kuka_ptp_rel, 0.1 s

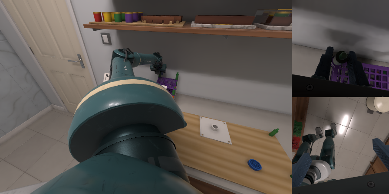R joints 10 131 22 115 -38 97 -147, 284 -305 478, 0 0 -100, 0 -100 0, 110. L joints 69 93 -88 55 -96 37 28, 339 855 191, 36 54 -76, 84 -54 1, 26. Torso joints 487. Base. Head 77 38. Camera 49 84 588, 18 77 -62, 97 -22 0

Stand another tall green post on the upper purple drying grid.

L: GRIP(31.8)
